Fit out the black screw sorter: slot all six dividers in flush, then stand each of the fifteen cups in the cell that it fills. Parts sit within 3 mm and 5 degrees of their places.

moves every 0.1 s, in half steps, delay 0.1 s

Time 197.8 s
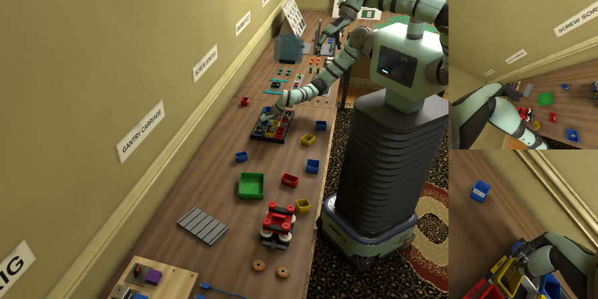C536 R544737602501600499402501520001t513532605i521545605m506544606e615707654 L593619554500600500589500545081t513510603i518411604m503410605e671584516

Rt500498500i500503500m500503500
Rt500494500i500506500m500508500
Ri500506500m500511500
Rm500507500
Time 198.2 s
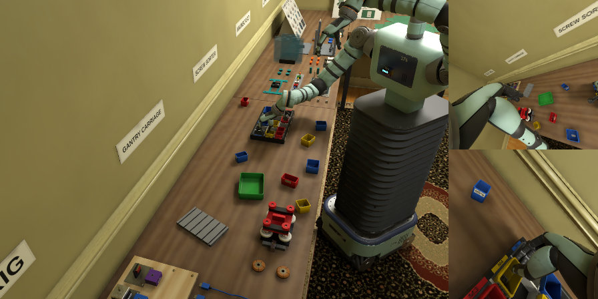C536 R544737602501600499402501520007t513529605i520549605m506547605e615707654 L593619554500600500589500545081t513510603i518411604m503410605e671584516

R502490501
R502476501
R499460510m500499500e489492501
R495450524500502500500e487490509
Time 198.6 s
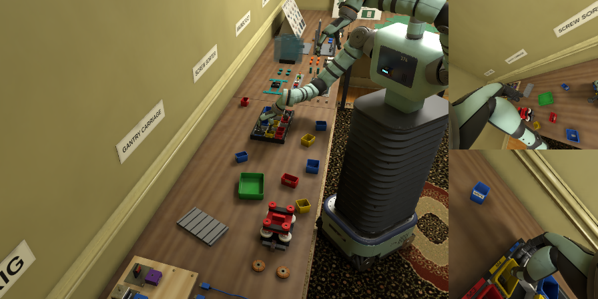C536 R544734602501600499402501520016t513525605i520553605m506554605e615707654 L593619554501600500589500545081t513510603i518411604m503410605e671584516

R487462552
R477480585500504500500
R471492606500506500500
R467500618502506501500
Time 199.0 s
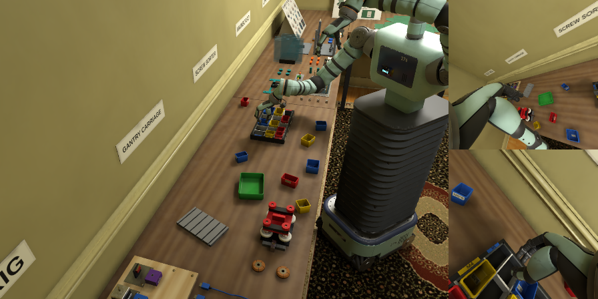C536 R541726614501600499402501522016t513525605i520553605m506554605e614705660 L593619554500600500589500545081t513510603i518411604m503410605e671584516

R467504620502506501500e500478577
R469504618500506500500
R470502614500506500500
R470502608502506501500
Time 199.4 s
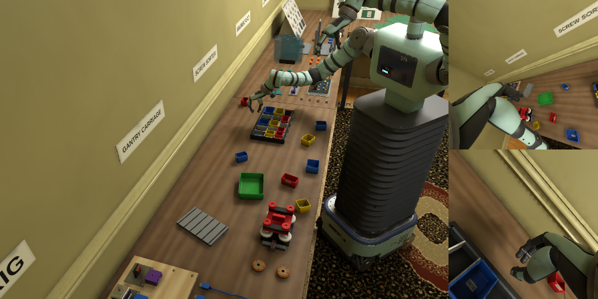C536 R533727640501600499403501526016t513525605i520553605m506554605e615701677 L593619554500600500589500545081t513510603i518411604m503410605e671584516

R470502610502506501500
R469502614501506502500
R467502618501506502500
R467502618502506501500
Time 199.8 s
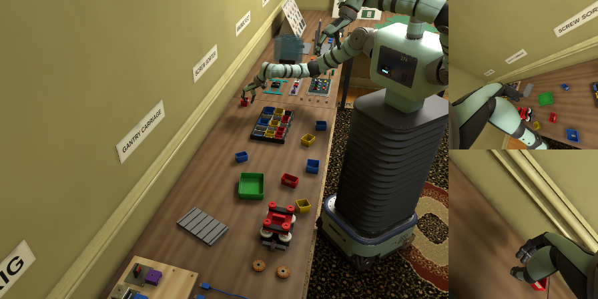C536 R526727665501600499405501530016t513525605i520553605m506554605e616696688 L593619554500600500589500545081t513510603i518411604m503410605e671584516

R474508603
R480516582501504502500
R487520550
R496520522
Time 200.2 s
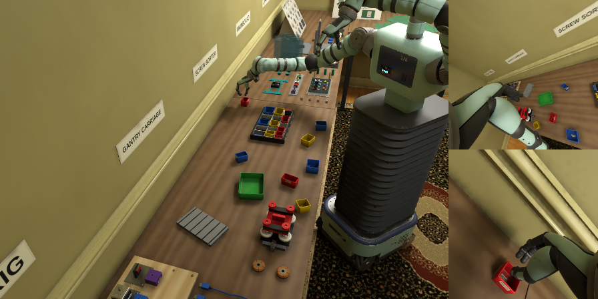C536 R519729688500600499406501533016t513525605i520553605m506554605e614690694 L593619555500600500589500545081t513510603i518411604m503410605e671584516

R500514506
hold
hold
R505506497
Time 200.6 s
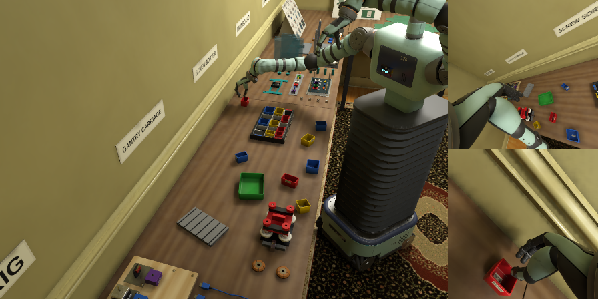C536 R518732691500600500406500534016t513525605i520553605m506554605e614690694 L593619554501600500589500545081t513510603i518411604m503410605e671584516

R505514497
R503522497500502500500
R503528497t500503500i500498500m500497500
R503526497t500505500i500496500m500495500
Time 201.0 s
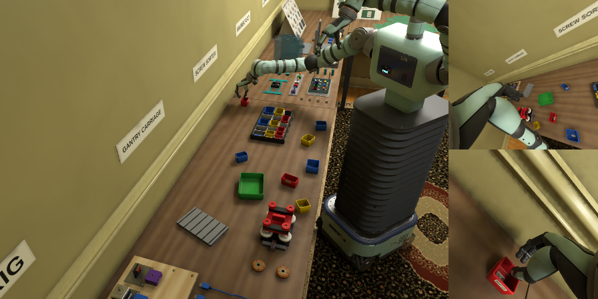C536 R518735691500600500406500534016t513525605i520553605m506554605e614690693 L593619554500600500589500545081t513510603i518411604m503410605e671584516

R503518497t500505500i500496500m500495500
Rt500505500i500495500m500495500
Rt499505500i499495500m500495500
Rt499505500i499495500m500495500
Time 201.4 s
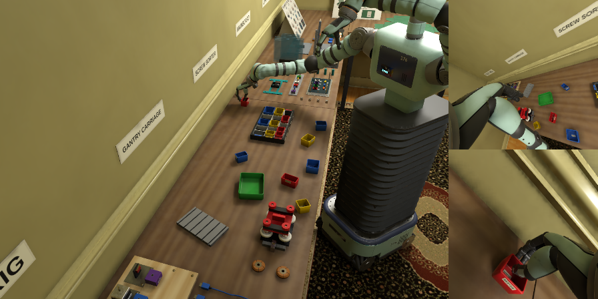C536 R518739690500600500406500535006t513530605i521549605m506548605e614692692 L593619554501600500589500545081t513510603i518411604m503410605e671584516

Rt500505500i500495500m500495500
Rt500502499i500499500m499499499
Rt501506498i499498499m499497498
R502498501t501511496i499497498m499496497
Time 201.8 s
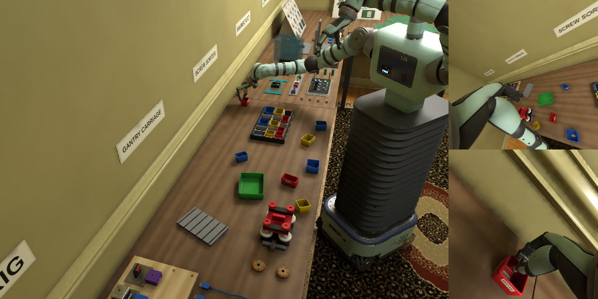C536 R518739690500600500406500535000t513532605i520545606m506545606e614692692 L593619554500600500589500545081t513510603i518411604m503410605e671584516

R502486501t501512495i499496497m500495497
R502472499i499495498m500494498
R504454499t501511496m499494497
R505442497500498500500m499494497
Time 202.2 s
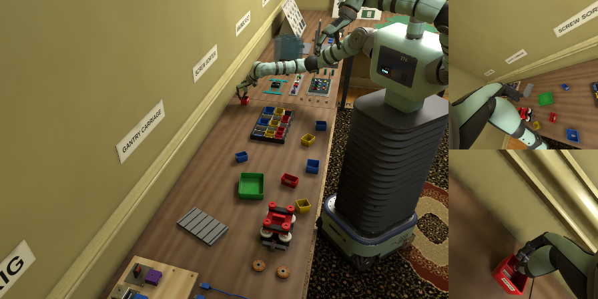C536 R518736691500600500406500535000t513534604i520546605m506545605e614691693 L593619554501600500589500545081t513510603i518411604m503410605e671584516

R509444490500488500500e498478520
R516454480500476500500
R527472464500456500500
R537488452500440500500
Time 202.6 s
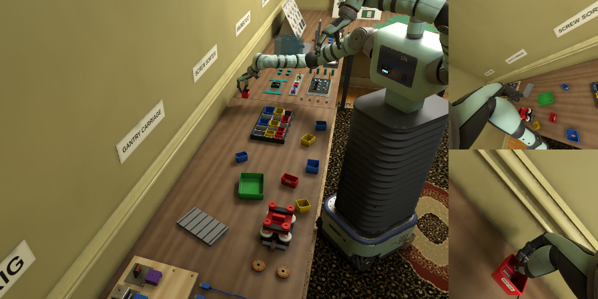C536 R520724688500600500403500526000t513534604i520545605m505544605e616687697 L593619554501600500589500545081t513510603i518411604m503410605e671584516

R541496445498432499500
R544498442498428499500
R542500443498430499500
R539500445498432499500
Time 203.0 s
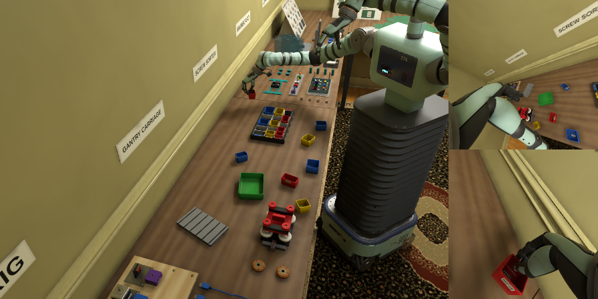C536 R528722677500600500403500477000t513534604i520545605m505544605e621686703 L593619554501600500589500545081t513510603i518411604m503410605e671584516

R541500447498434499500e497502497
R541500447498434499500e492504491
R541500445500430500500e485502487
R542500442500428500500
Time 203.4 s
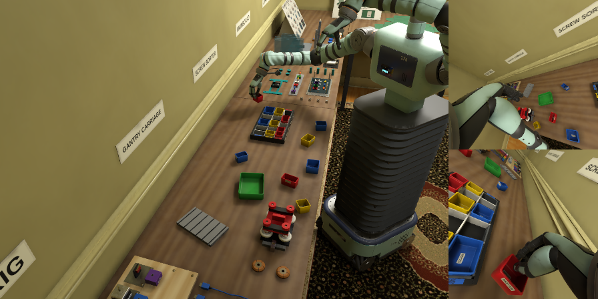C536 R537722665500600500426500432000t513534604i520545605m505544605e622687704 L593619554501600500589500545081t513510603i518411604m503410605e671584516

R543500440498426499500
R542500442499426498500
R542500443499430498500
R541500445498434499500
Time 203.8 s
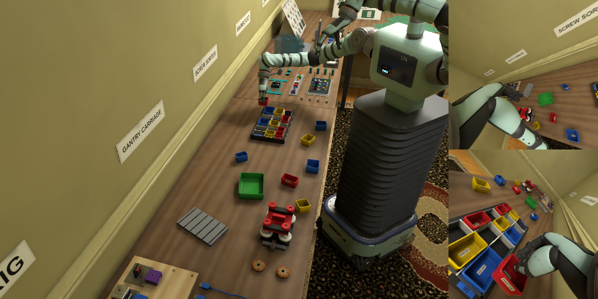C536 R546722653500600501473501404000t513534604i520545605m505544605e617686700 L593619554500600500589500545081t513510603i518411604m503410605e671584516

R541500445498434499500
R541500445500434500500
R542500443500430500500e463498456
R542500442501428498500
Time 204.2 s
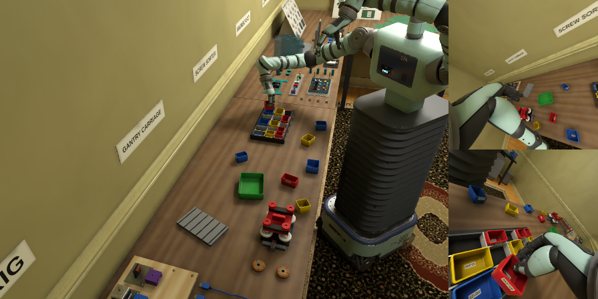C536 R554722641500600500523500403000t513534604i520545605m505544605e611685694 L593619554500600500589500545081t513510603i518411604m503410605e671584516

R542500442501428498500
R542500442498428499500
R542500443498432499500
R540502449500436500500
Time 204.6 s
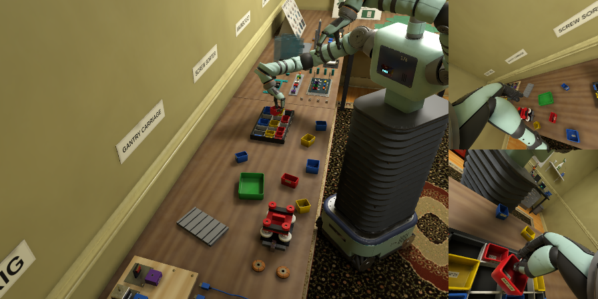C536 R563722628500600500571500430000t513534604i520545605m505544605e603684684 L593619554501600500589500545081t513510603i518411604m503410605e671584516

R533508458500446500500
R527516466501460498500
R516520480501476498500
R509520490500490500500
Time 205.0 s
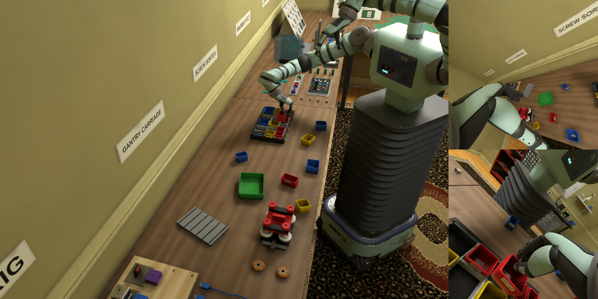C536 R570724619500600500594500465000t513534604i520545605m505544605e598683674 L593619554501600500589500545081t513510603i518411604m503410605e671583516

R505512497
hold
hold
hold
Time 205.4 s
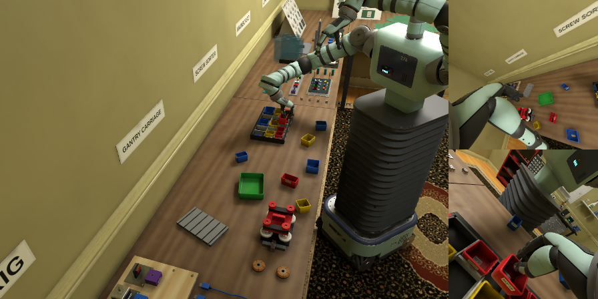C536 R571726617501600500595500469000t513534604i520545605m505544605e598684673 L593619554500600500589500545081t513510603i518411604m503410605e671583516

R504506499502492501500
R505512497504486501500
R505518497e500510485
R502520499e505516489
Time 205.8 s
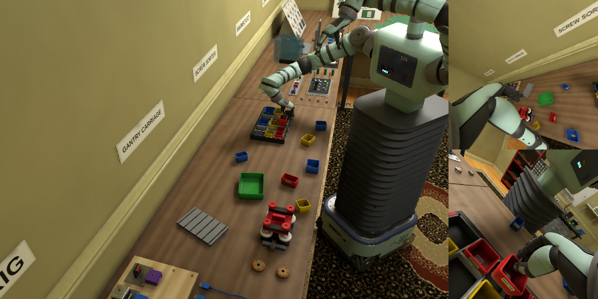C536 R571728617500600502597500475000t513534604i520545605m505544605e598684671 L593619554501600500589500545081t513510603i518411604m503410605e671584516

R502518499
R502514501t500511496i499494498m500495498
R502514501
R502512499
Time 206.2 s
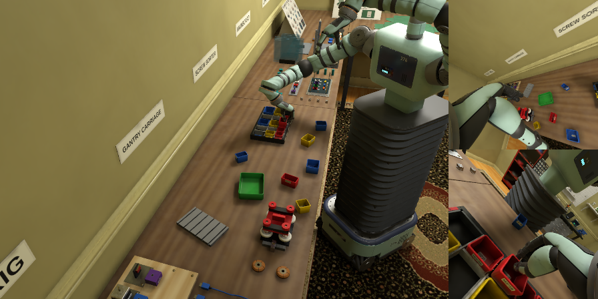C536 R571732617500600502597500475000t513534604i520545605m506544605e599687670 L593619554500600500589500545081t513510603i518411604m503410605e671584516

R504506499
hold
hold
hold
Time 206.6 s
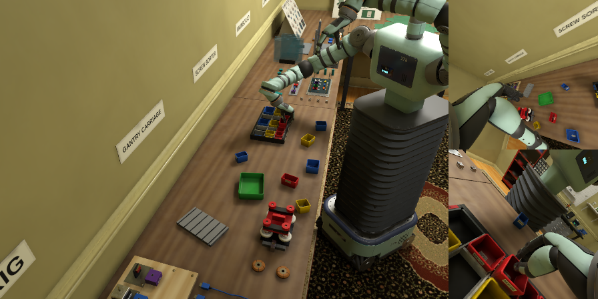C536 R571733617500600502597500475000t513534604i520545605m506545606e600688669 L593619554501600500589500545081t513510603i518411604m503410605e671584516

R502504499498500499500
R501510498498502499500
R501516498497506497500
R502520501495508496500t500508497i499496498m499496498
R502516501497506497500t500503499i499499499m500499499
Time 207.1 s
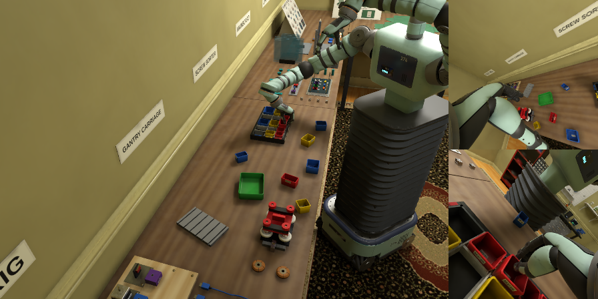C536 R571735617502600500596499473000t513534604i520545605m506545606e600690669 L593619554500600500589500545081t513510603i518411604m503410605e671584516

R502512499498504499500t500499500i500501500m500501500
R502506499t500499500i500502500m500501500
Rt500498500m500502501
Ri500503500m500504500
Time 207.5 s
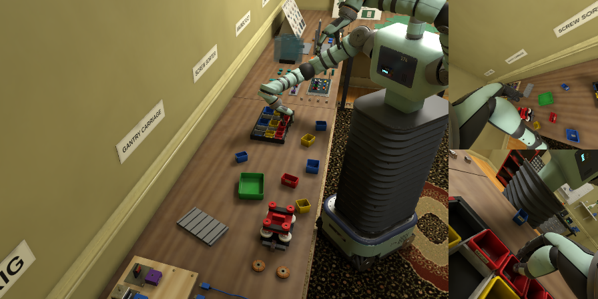C536 R571737617503600498595497470001t512531605i520545605m506545605e602691669 L593619554500600500589500545081t513510603i518411604m503410605e671584516

Rt500495500i500507501m500509501
Rt500494500i501509501m500511501
Ri500510501m500510501
Rt500498500i500509501m499508500e493488502
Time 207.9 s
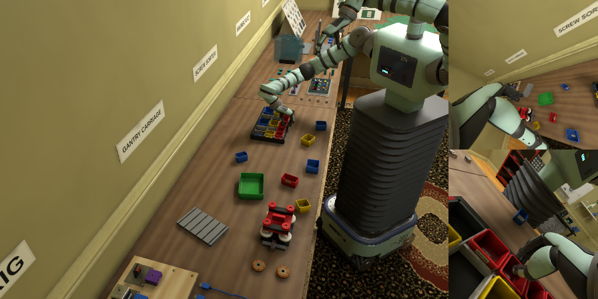C536 R571737617503600498595497470011t512527605i520550605m506551605e602691669 L593619554501600500589500545081t513510603i518411604m503410605e671584516

Re485472510
R502502499500500500500i500501500m499500500e477460514
Ri500497500m500496500e475456515
Ri500496500e476454512
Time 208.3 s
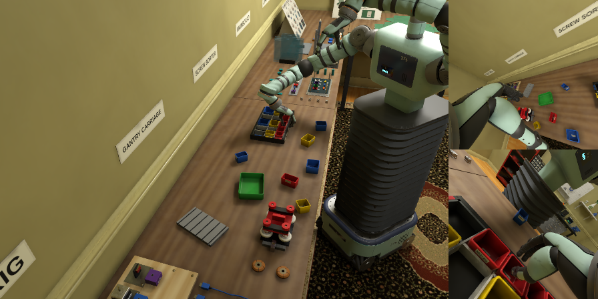C536 R571738617503600498595497470020t512525605i520558606m505558605e599686671 L593619554501600500589500545081t513510603i518411604m503410605e671583516

hold
Rm500498500e491484502
Ri500498499
hold
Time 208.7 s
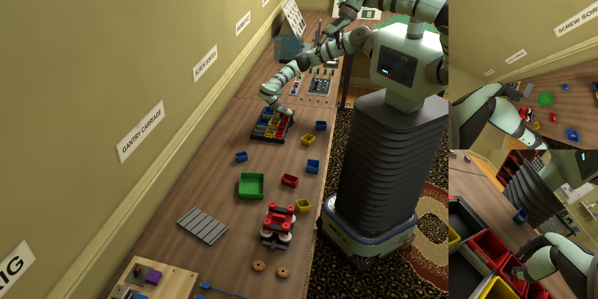C536 R571737617503600498595497469017t512525605i520554606m505554605e596680673 L593619554500600500589500545081t513510603i518411604m503410605e671584516

hold
R502490501
R502478499
R506464495500502500500
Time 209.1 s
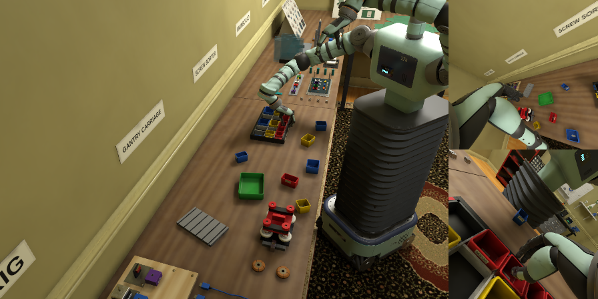C536 R571736617503600498595497469016t512525605i520553605m505554605e595679673 L593619554500600500589500545081t513510603i518411604m503410605e671584516

R512454489500506500500i500501501
R528460469500512500500
R544474448502520501500
R558488432502528501500
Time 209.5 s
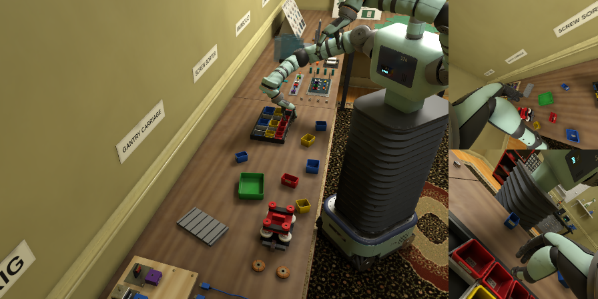C536 R574728614502600498594497465016t512525605i520554606m505554605e594675676 L593619554501600500589500545081t513510603i518411604m503410605e671584516

R566500417502532501500
R572506413502534501500
R570508417501534502500
R558514432499528502500
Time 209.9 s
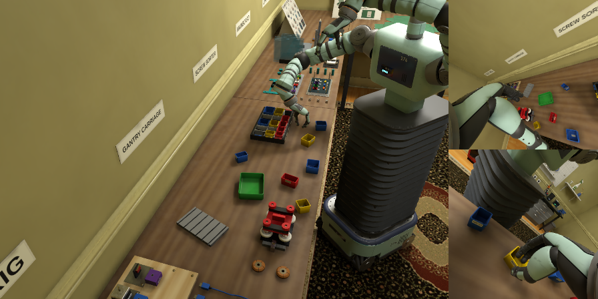C536 R587727597501600500583499444016t512525605i520554606m505554605e595679673 L593619554501600500589500545081t513510603i518411604m503410605e671584516

R544520450498520499500
R526522470498512499500
R512520487
R505512497500502500500
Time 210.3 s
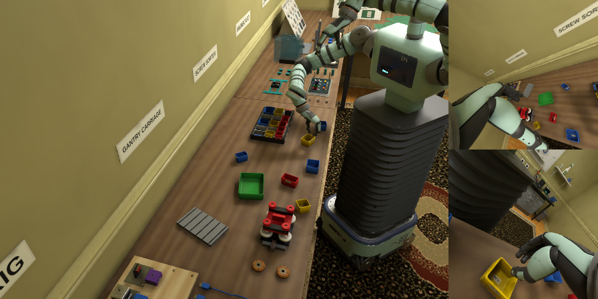C536 R596730585501600500573500432016t512525605i520554606m505554605e597685669 L593619554500600500589500545081t513510603i518411604m503410605e671584516

hold
R502502501
hold
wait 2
R502508499
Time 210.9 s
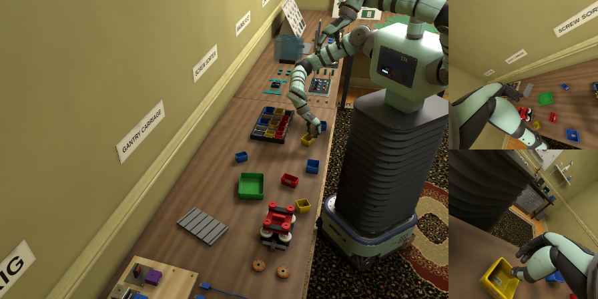C536 R597732585501600500572500431016t512525605i520554606m505554605e598686669 L593619554500600500589500545081t513510603i518411604m503410605e671584516

R502518499
R502526501499500502500
R502528501t500504500i500496500m500497500
R502526499t500506500i500493500m500495500
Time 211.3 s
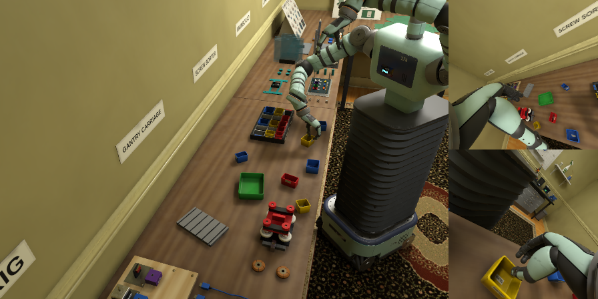C536 R597735585500600500573500431016t512525605i520554606m505554605e599687668 L593619554500600500589500545081t513510603i518411604m503410605e671584516

R502520499i500493500m500495500
Rt500506500i500493499m500495500
R502504499t500505500i500493499m500495500
Rt500505500m500495500
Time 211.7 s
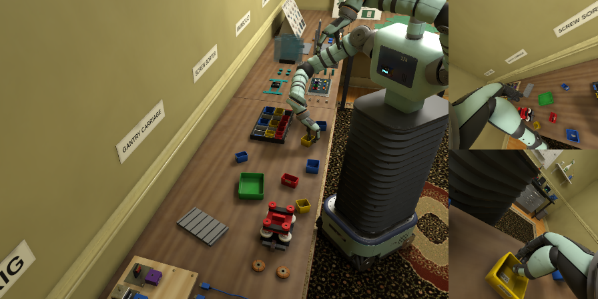C536 R597739585500600500572500431004t513531605i520547606m505548605e600689668 L593619554500600500589500545081t513510603i518411604m503410605e671584516

Rt500502499i499499499m500499499
Rt501507498i498498499m500499499
R502500501t501511496i498496498m500497498
R502496501t501512496i499494498m500495498
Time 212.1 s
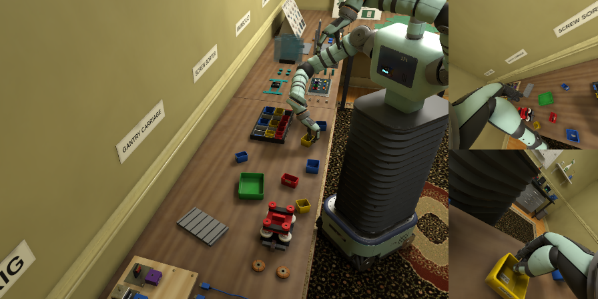C536 R597739585500600500572500431000t512533605i520545606m505546605e600689668 L593619554500600500589500545081t513510603i518411604m503410605e671584516

R502488501
R502476501i498493498
R502454499m499494497
R502436501500504500500
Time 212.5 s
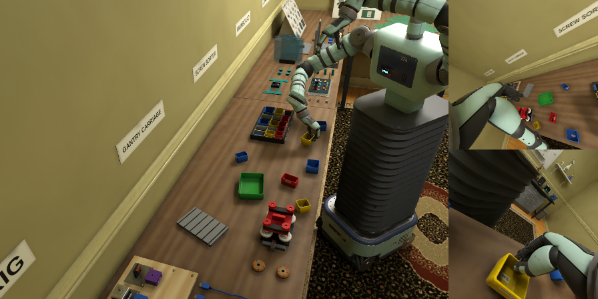C536 R597736585500600500573500431000t512534605i520544606m506546605e599688668 L593619554501600500589500545081t513510603i518411604m503410605e671584516

R493442508500514500500
R483458516500526500500e498480529
R472476525500546500500
R461492534500562500500
